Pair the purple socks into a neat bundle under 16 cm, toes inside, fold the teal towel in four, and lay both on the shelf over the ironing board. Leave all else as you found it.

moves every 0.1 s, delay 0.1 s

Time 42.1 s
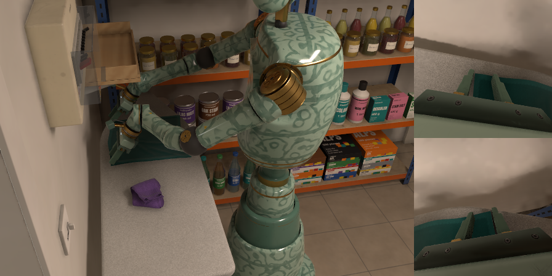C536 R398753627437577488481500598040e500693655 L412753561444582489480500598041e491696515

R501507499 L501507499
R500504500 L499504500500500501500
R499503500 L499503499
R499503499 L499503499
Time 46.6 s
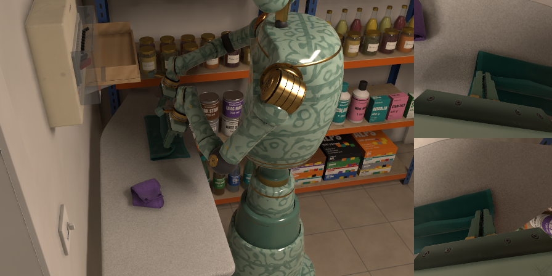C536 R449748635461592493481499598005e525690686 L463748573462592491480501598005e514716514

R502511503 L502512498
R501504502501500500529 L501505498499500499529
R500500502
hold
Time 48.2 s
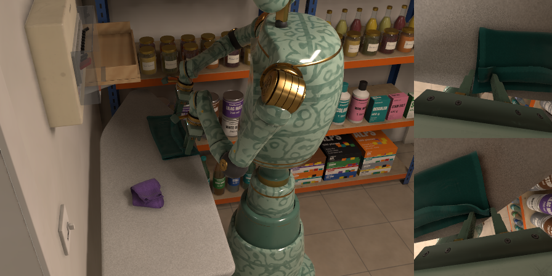C536 R468752640475597496481499598034e532686691 L481752576475597494481501598037e517718513

R500500500500500500503 Le462478485
Le462474487
R500500500500500500497 Le463471490
R501493500500500499503 L500493499500500498503e469474494
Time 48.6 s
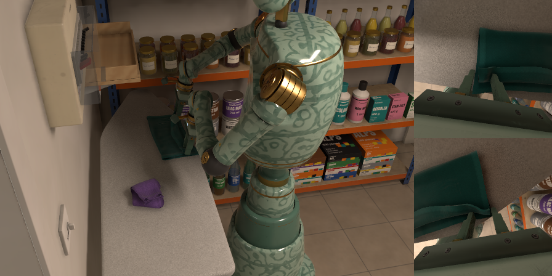C536 R468752640475597496481499598035e532687691 L481753576475597494481502598037e502708508

R504481500500500498500 L503481500501499497500e478481498
R501479501501500497500 L503476498501501496540e487487497
R494488501 L499481494501505498540
R484498500 L494486489500508499540
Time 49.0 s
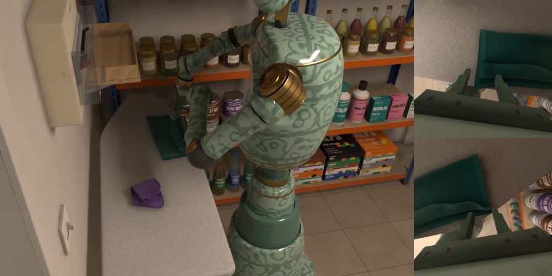C536 R468746640478597497481499598040e530684692 L482746575479598495482501598080e496702506

R478502500500500499500 L491486484500511500500
R475502501 L490483482500512500500
R475502501500500499500 L490483481499512500500
R478501501 L492485484499511500500
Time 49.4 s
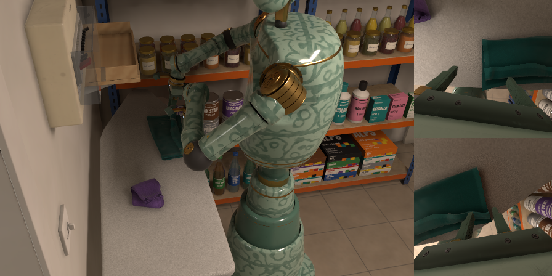C536 R459747640479598497481499598040e524686687 L478739569478598498498501600110e493699497

R483501501 L493488487500509501500
R489501500 L496492492500506501500
R495500500 L498496496
hold
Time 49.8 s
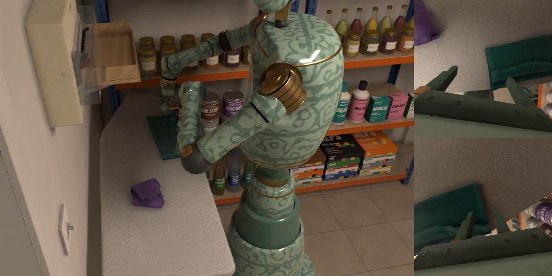C536 R452748640480598497481499598040e521687685 L476735564477597501510502600110e493697493

hold
hold
R502506497500499497494
R504511494501498494500
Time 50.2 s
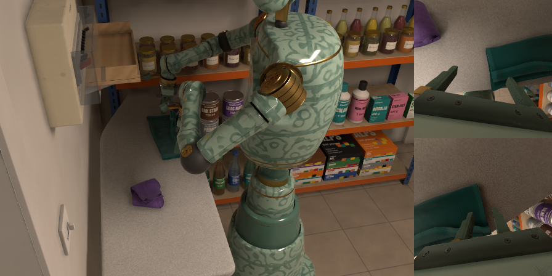C536 R452748640480598497481499598040e521687685 L476735564477597500509502600110e493697493

R510513493501498492494
R518512494501499492500
R525508497501499493494
R529503499501499495500
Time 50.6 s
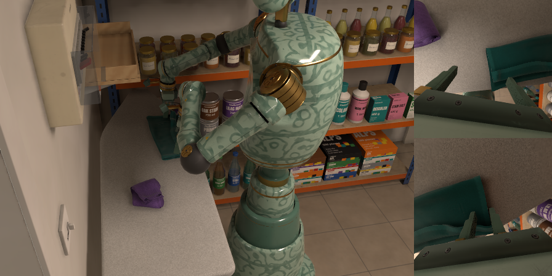C536 R457753638491600498479500598023e520689683 L476735564477597500509502600110e493697493

R530500500501500497494
R529501496500500497500
R523501487500500497497
R517500478
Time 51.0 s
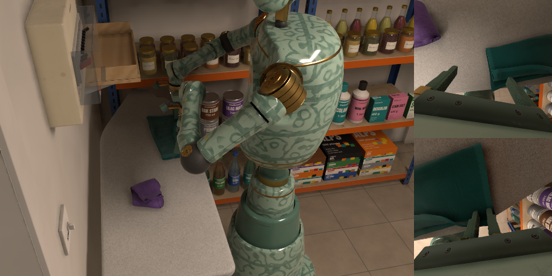C536 R469754637495600499478500598014e524688686 L476735564477597500509502600110e493697493

R512499472
R508500469
R506500468
R506499469
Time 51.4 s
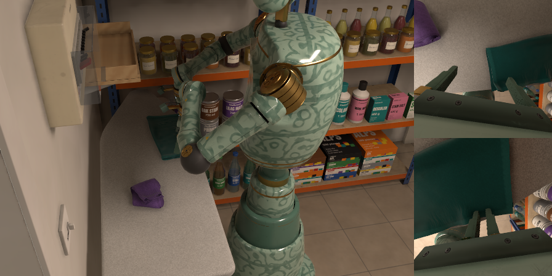C536 R474754625496600499478500598014e520692681 L476735564477597500509502600110e493697493

R505499475
R503499482
R502500490
hold
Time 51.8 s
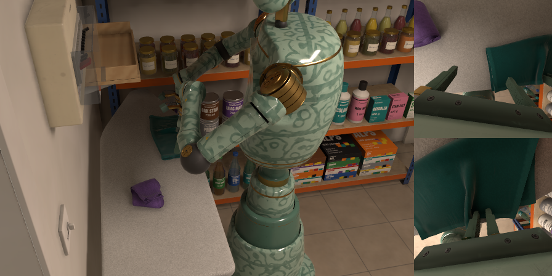C536 R475754616496600499478500598014e517694676 L476735564477597500509502600110e493697493

hold
hold
R499499504
R497500509
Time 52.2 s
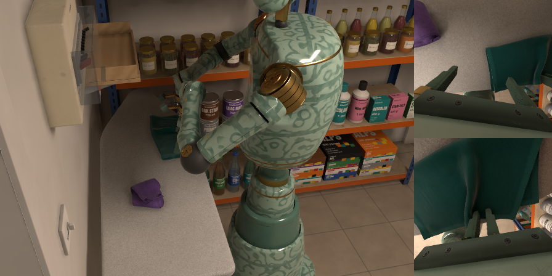C536 R475754616496600499478500598014e517694677 L476735564477597500509502600110e493697493

R496500514
R495500517
R495500518
R495500517500501499500
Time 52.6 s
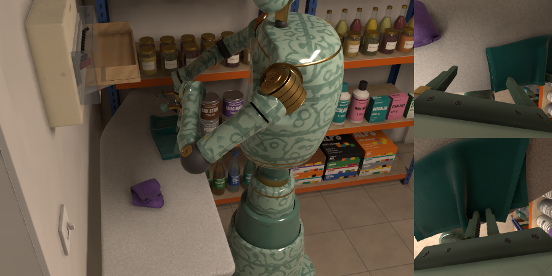C536 R473754623496600499478500598014e519692680 L476735564477597500509502600110e493697493

R496500514
R497499511
hold
R500500502
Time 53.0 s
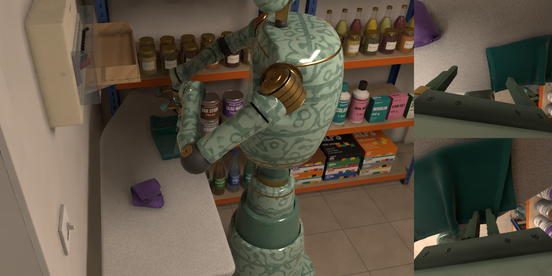C536 R472754627497600499479500598014e520690682 L476735564477597500509502600110e493697493

hold
hold
L501502502500499499494
L503512511501497498500
R500501500 L504523520501495498500
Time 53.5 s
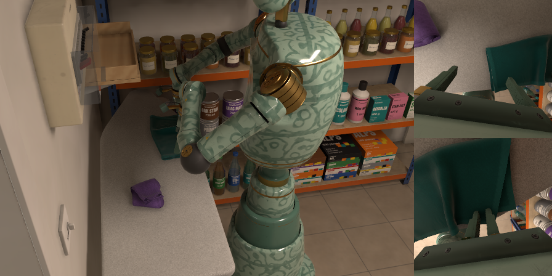C536 R472754627497600499479500598014e520690682 L476736565478597500508502600104e493698495

L505529525501494498494
R500501500 L505529526501494498500
R500501500 L505525522501495498494
R500502500 L504521518501496498500
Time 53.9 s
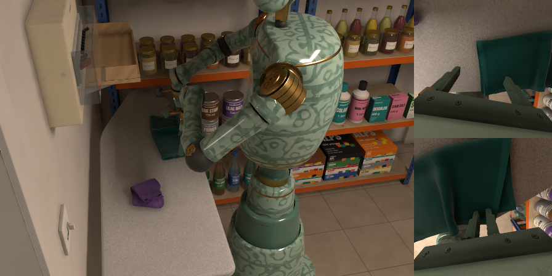C536 R472754627497600499479500598014e520691682 L478748575481598500500500600092e497703505

L503515513501497499494
R500501500 L502509508
R500501500 L501503504500499500494
L500501501
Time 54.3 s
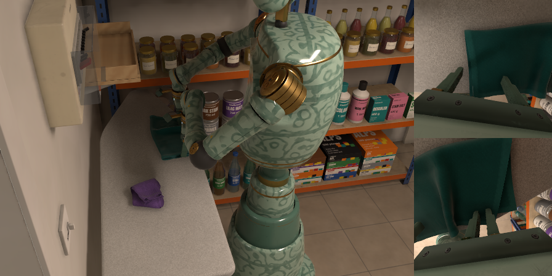C536 R472755627497600499479500598014e520691682 L479753580483599499496500600080e499705509

L500500500500500500494
hold
R496501505 L500499500501500500494
R492501510
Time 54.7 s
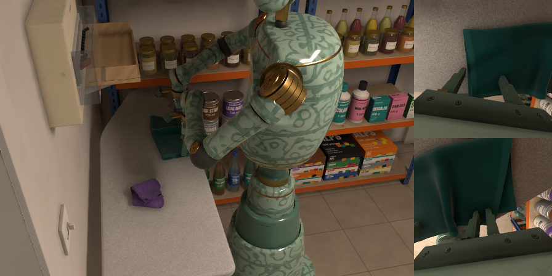C536 R472755627497600499479500598014e520691682 L479753580483599499496500600068e499705508

R489501514 L500500500500500500494
R488501516 L500500500
R489500518 L500500500500500500494
R490500518
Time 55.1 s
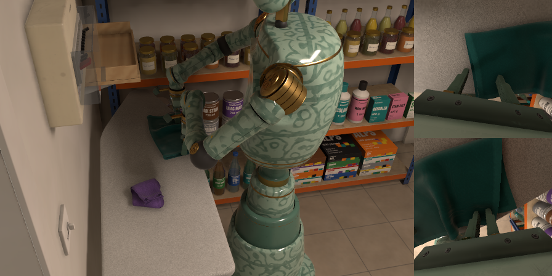C536 R467755633498600499479501598014e521689683 L479753580483599500496500600056e499705508

R493501516 L500500500500500500494
R495501513
R498501508 L500499500500500500494
R499501504
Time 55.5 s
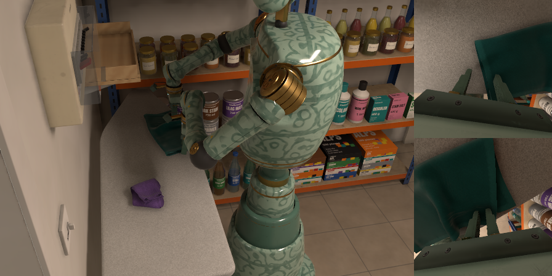C536 R465755638498600499479501598014e521688684 L479753580483599500496499600044e499705508

L500499500500500500494
L500500500
L500500500500500500494
hold
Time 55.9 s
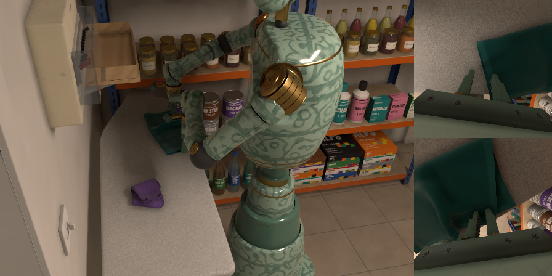C536 R465755639497600499479501598014e521688684 L479753580483599500496499600032e499705508

L500500500500500500494
hold
L499500505499499500500
L496500514499497501500
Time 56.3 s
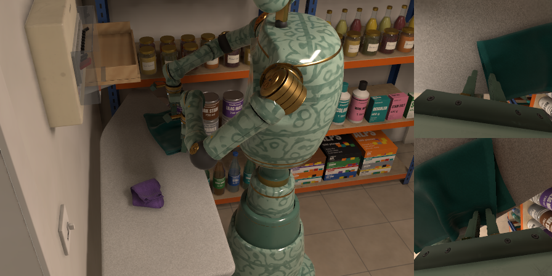C536 R465755639497600499479501598014e521688684 L479753580483599500496499600026e499705509

L494501521500496501500
L493504522500495500500
L494505517500496500500
L497505509
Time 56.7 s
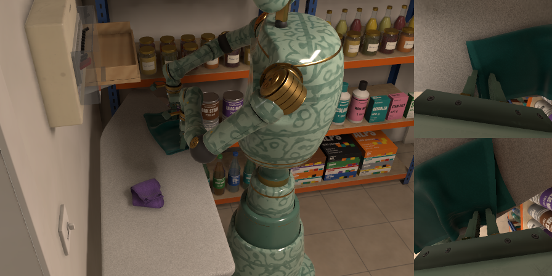C536 R464755639497600499479501598014e521688684 L476755588483599498490501599026e499704518

L499505503
hold
R500501501 L500502500
hold
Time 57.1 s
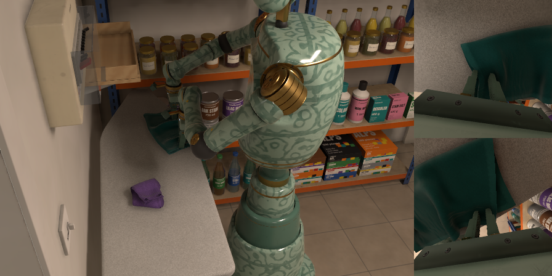C536 R465755639497600499479500598014e521688684 L476755589483598498489500599026e499704519

hold
hold
R498501502 L500502501
R495501506
R491501509
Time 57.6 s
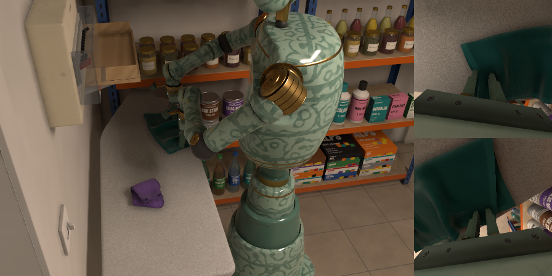C536 R464755639497600499479501598014e521688684 L476755589483598498489500599026e499704519

R488501512
R488500513
R489500513
R491501512
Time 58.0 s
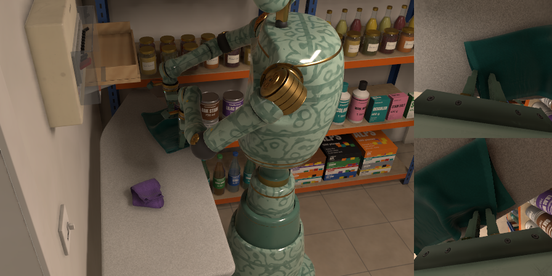C536 R460755644498600499479501598014e520687684 L476755589483598498489500599026e499704519

R493501511
R496500509
R498500506
hold
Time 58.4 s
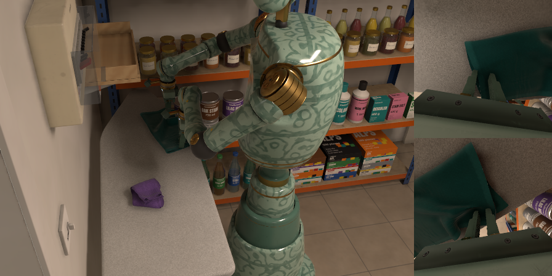C536 R458755647498600499479501598014e520687684 L476755589483598498489500599026e499704519

hold
hold
R500495501 L501496500
R500489501 L501490500
R500484500 L500485500
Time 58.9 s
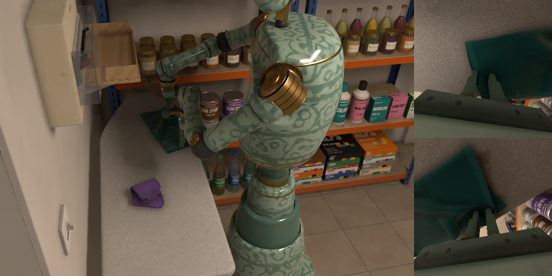C536 R458754648498600499479500598014e520686685 L476754589483598498489500599026e498703519

R500482499500499501526 L501482498
R497487499500497503500 L501483491500502501500
R493493500499495504500 L500485483500503501500
R489497501499493506500 L500485474499505501500
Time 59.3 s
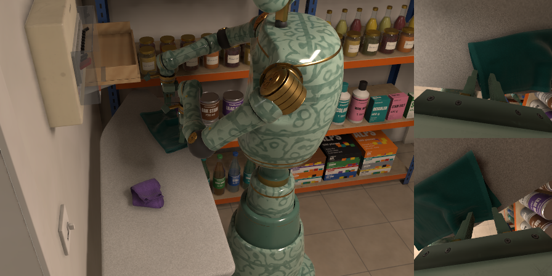C536 R457748648495600499476500597040e520684686 L476747587482598498491500600026e496702515

R486497501498492507500 L501482469499506501500
R486496501498491508500 L501481466499507501500
R486496501498491508500 L501481466500507501500
R489496501498493507500 L501484472500506501500
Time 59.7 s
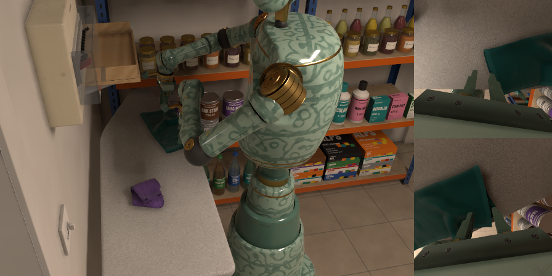C536 R451747648486599495465500594040e521684687 L476740574480598500500500600026e494700502

R492497501498495505500 L501489480499504500500
R496499501499497503500 L501494490499502500500
hold
L500500499
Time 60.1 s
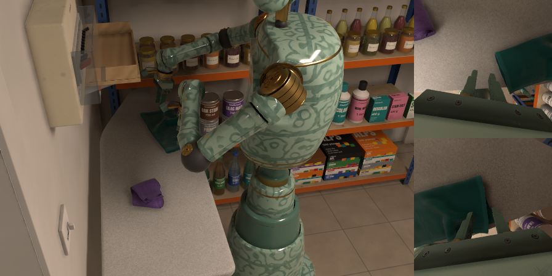C536 R448746649480598492459499591040e522684687 L476736567479598501505500600026e493698496

hold
hold
R500499500
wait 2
R501499499
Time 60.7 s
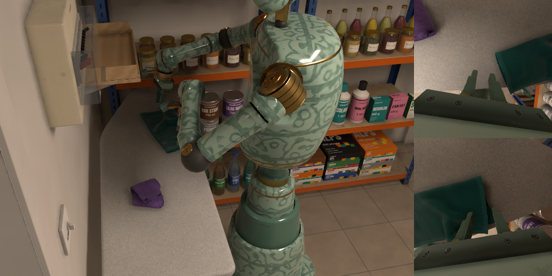C536 R448746649480598492459499591040e522684687 L476736567479598500505501600026e493698496

hold
hold
hold
R499504500
R499513500500499499500
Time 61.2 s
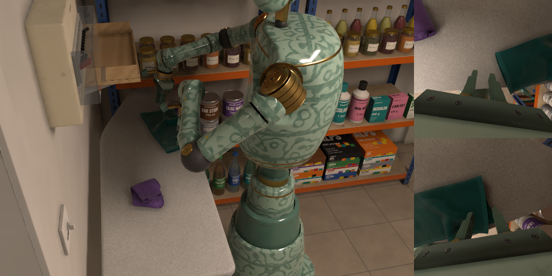C536 R448746649480598492459499591040e522685687 L476736567479598500505501600026e493698496

R499519500
R498519501500499499500
R498516500500499500500
R499512500500499500500
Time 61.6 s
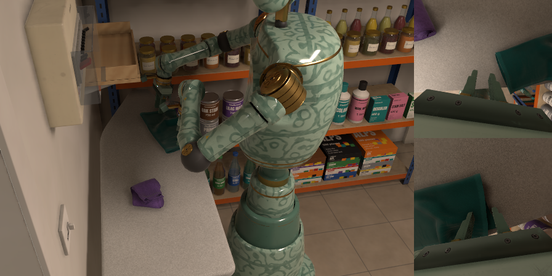C536 R447754649482598491457500590040e521688685 L476736567479598500505501600026e493698496

R500508500
R500504500
R500503500
R500502500
R500502500500500500494
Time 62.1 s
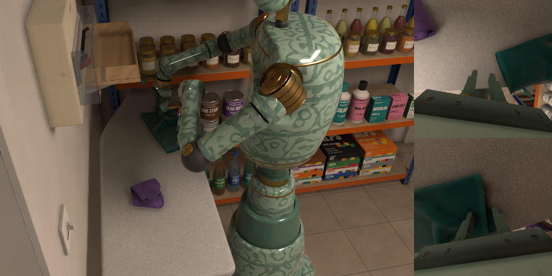C536 R447755649482598491457501590040e521688684 L476736567479598501505500600026e493698496

hold
R500502501501500500494
R500502501
R500502501501500501494
